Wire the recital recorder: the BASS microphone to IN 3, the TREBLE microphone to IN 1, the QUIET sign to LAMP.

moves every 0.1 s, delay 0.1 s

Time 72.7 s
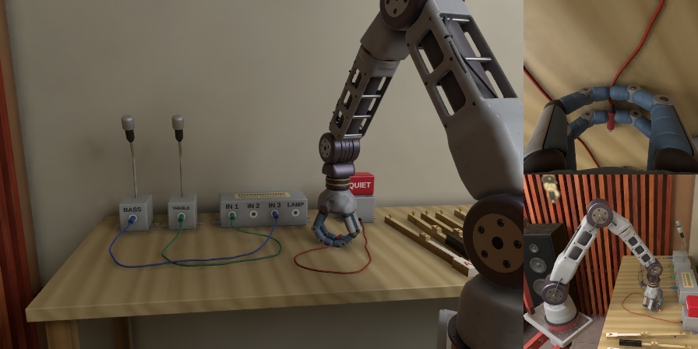C512 R547600491500600500413500549000t518493630i518506630m482511629r482490629e569463435

Rm500476483
R500500500
R499497501500499500500
R497492502500497500500
R494487504500494500500t501518487
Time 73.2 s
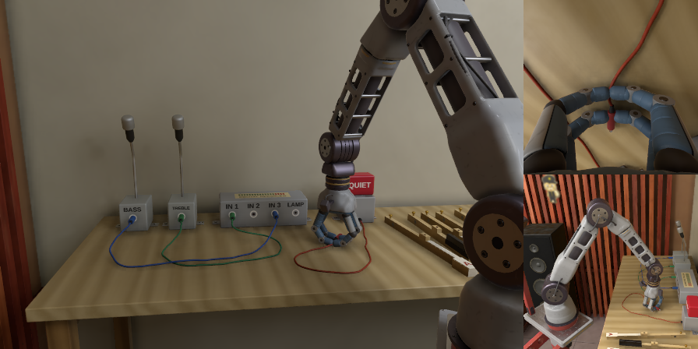C512 R547599491500600500413500549000t518493630i518506630m482511629r482490629e569463435

R491484506500491500500
R488486508500488500500
R485490509500485500500m500475483r500524483
R483494509500483500500t499517487
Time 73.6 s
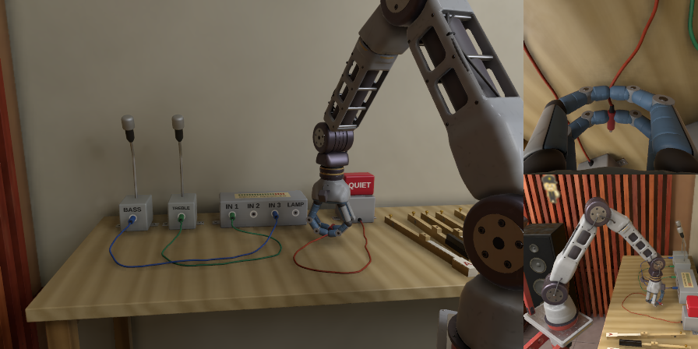C512 R543593494500600500407500536000t519493630i518506630m482511629r482490629e568462433

R482495510500482501500
R482496509500482501500
R482497510500483500500
R482497511500483500500i500473477
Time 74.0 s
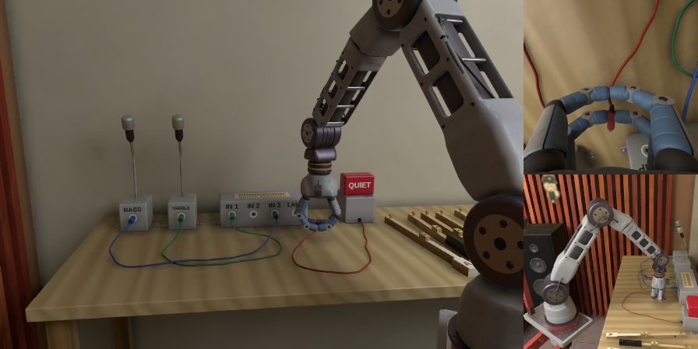C512 R536592497500600500401500514000t518493630i518506630m482511629r482490629e565463435

R483498513500483500500r500525482
R485499516500486500500
R486501519500489500500
R490502517500493501500m500475482
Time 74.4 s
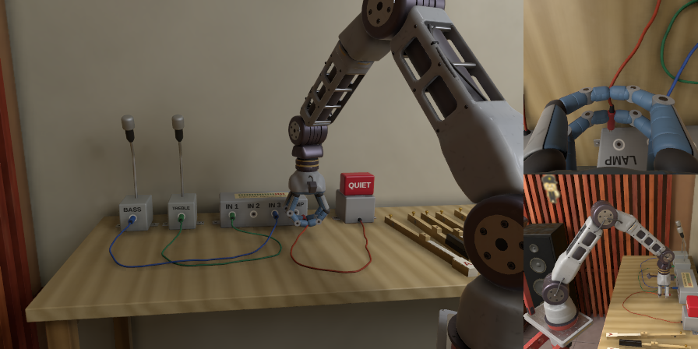C512 R529591504500600499401500489000t518493630i518506630m482511629r482490629e561467438

R494502513500496501500
R498501507500498500500
R499500503
hold
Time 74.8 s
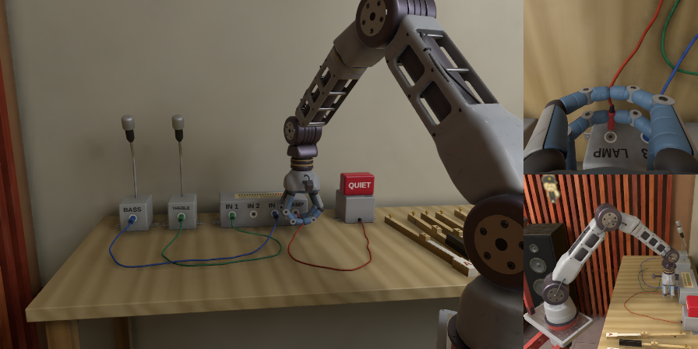C512 R526592508500600499401500483000t518493630i518506630m482511629r482490629e560470441

hold
R500500500
R500500502
R500500504
R500500505
R499500505499500500500
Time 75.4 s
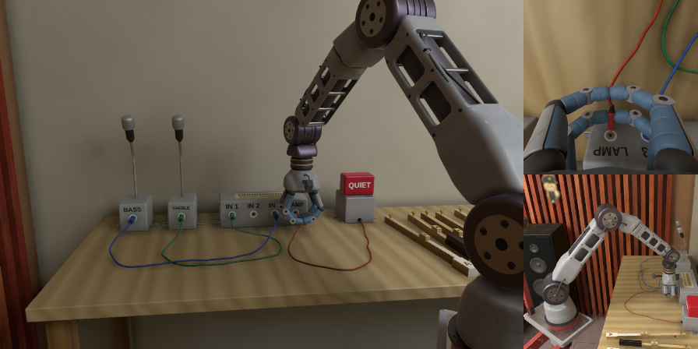C512 R526591509500600499401500483000t518493630i518506631m482511629r482490629e560471442

R499500505
R499500505
R500500506
R500500506
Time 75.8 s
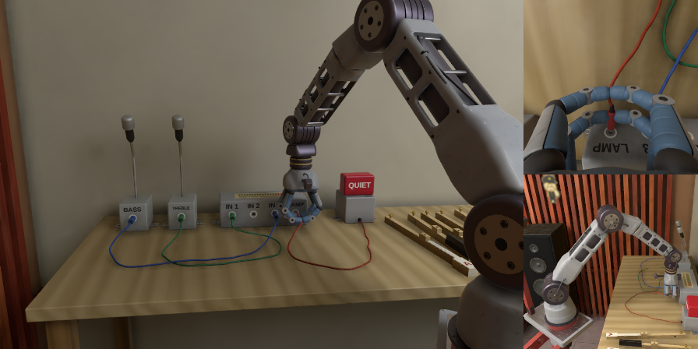C512 R526592511500600498401500483000t518493630i518506631m482511629r482490629e559472443

R499500507
R499499507
R499500508
R499499509
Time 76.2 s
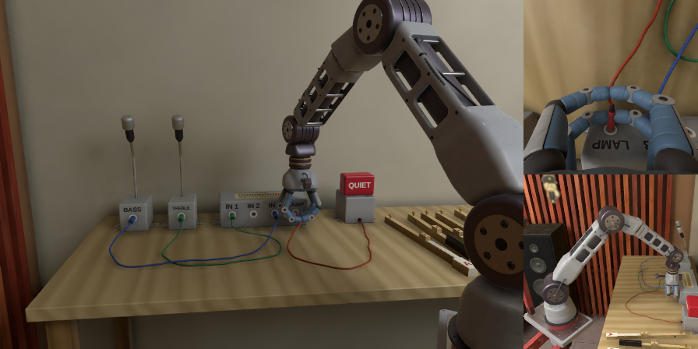C512 R526592513500600498401500483000t518493630i518506631m482511629r482490629e559473444

R499500510
R498499510
R498499512
R497499514
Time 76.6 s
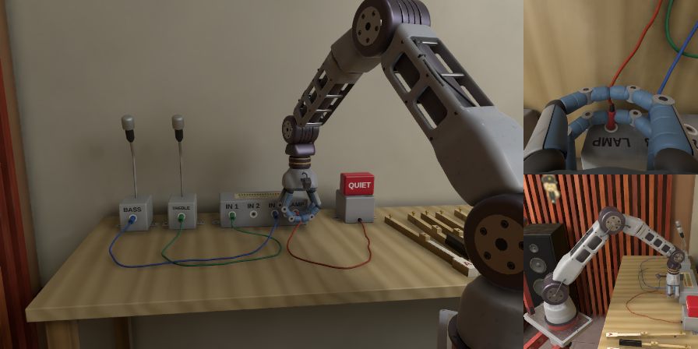C512 R526592514500600498401500483000t518493630i518506631m482511629r482490629e559474445

R500500500500500500500
Rt500518486
R499500500
hold
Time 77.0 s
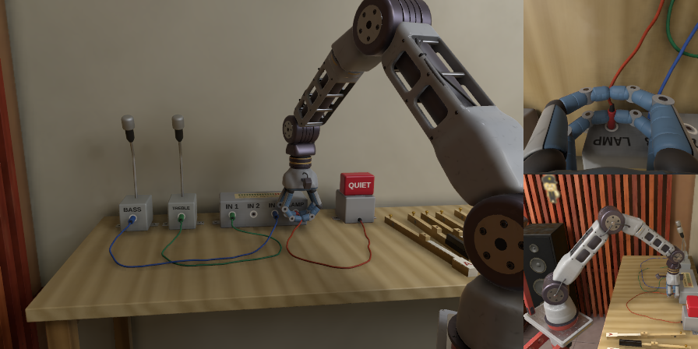C512 R526592514500600499401500483000t518493630i518506631m482511629r482491629e559473445

hold
hold
R500499500
R500499499501500500500
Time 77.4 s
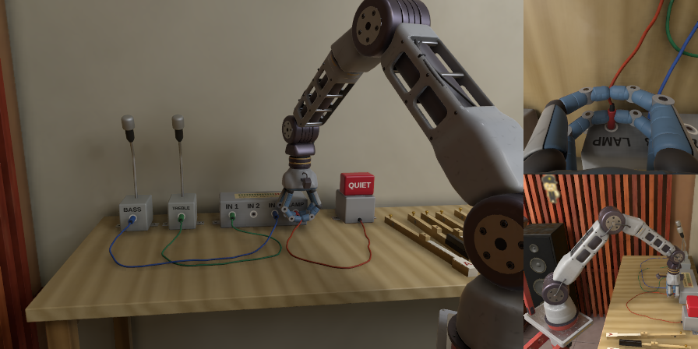C512 R526592514500600498401500483000t518493630i518506631m482511629r482491629e559474445

hold
hold
hold
R500500498i500473477m500475482r500524482
Rt500511491i500481485m500482488r500517488
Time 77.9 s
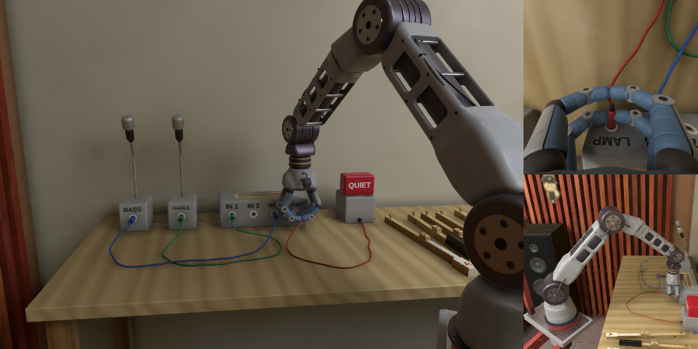C512 R526592514500600499401500483000t518493630i518506631m482511629r482491629e559473445

Rt500498497i500499495m500497497r500502497
Rt500488500i500513499m500508501r500490501
Rt500486502i500516500m500510502r500489502
Rt500489502i500515502m500510502r500489502
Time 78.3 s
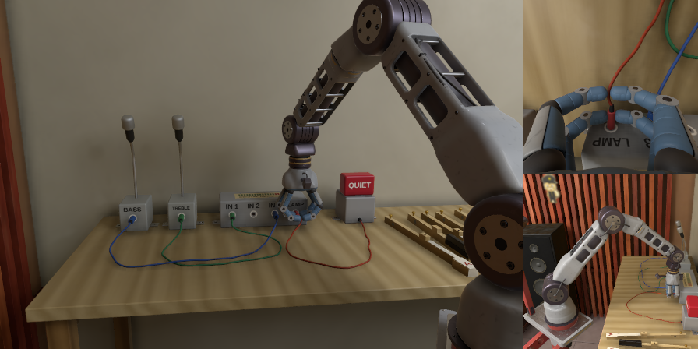C512 R526592514500600499401500483003t519489629i518508628m482513629r482488629e559473445

Rt500496500i500507501m500505501r500495501
Ri500502500m500501500r500499500
Rt500501500m500499500
Ri500499500
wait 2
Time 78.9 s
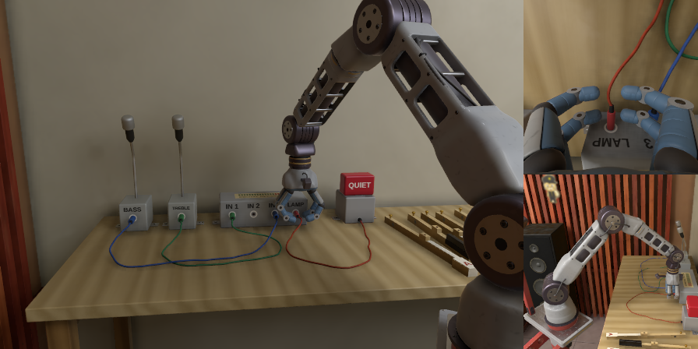C512 R526592513500600499401500483025t519479631i518521630m482521631r482479631e559473444

R500495496t500496500i500504500m500504500r500496500
R501490492t500493500i500508500m500507500r500493500
R501482487t500491500i500509500m500509500r500491500
R502477482
R503469475
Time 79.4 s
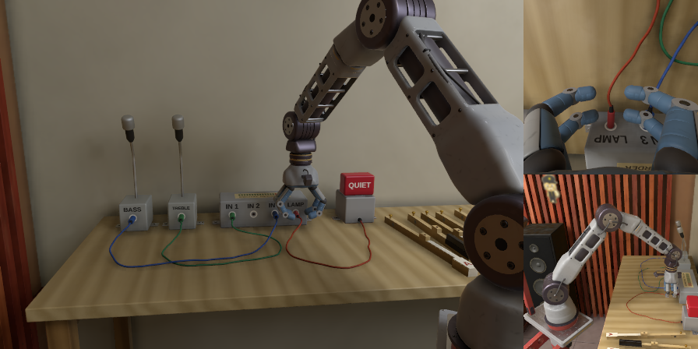C512 R526588511500600499401500483038t519473631i518527630m482527631r482473631e560470441

R504465471
R503466472i500501500
R503471476
R503478481499500500500
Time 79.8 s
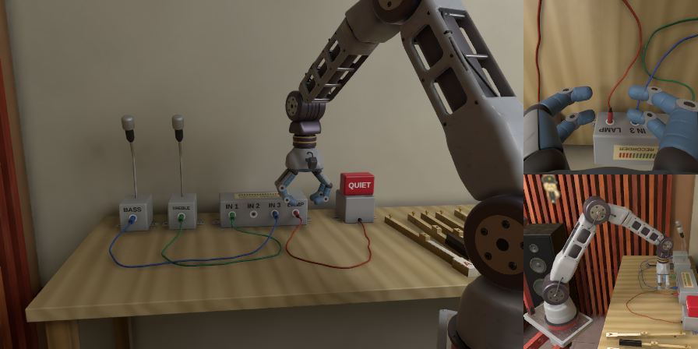C512 R527574500500600499401500483045t519469631i518530630m482530631r482470631e564460429

R502484486
R500492493
R500496498
hold
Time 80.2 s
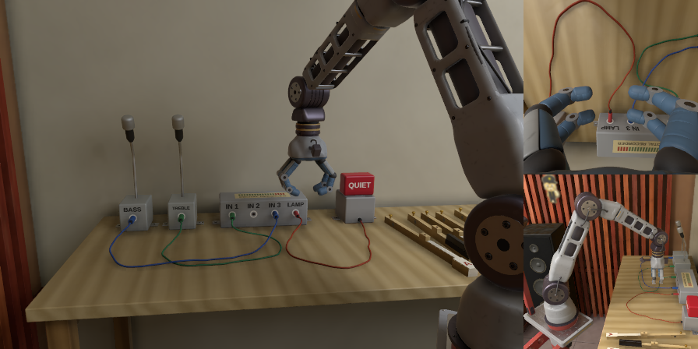C512 R528567494500600499401500483045t519469631i518530630m482530631r482470631e567456422

R500500500
hold
hold
hold
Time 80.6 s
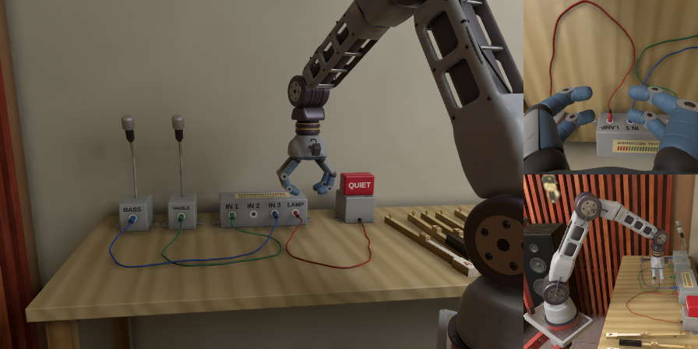C512 R528567494500600499401500483045t519469631i518530630m482530631r482470631e567456422

hold
hold
hold
hold
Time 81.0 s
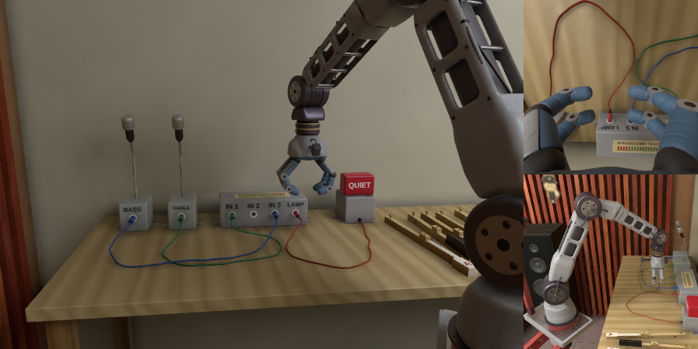C512 R528567494500600499401500483045t519469631i518530630m482530631r482470631e567456422

done
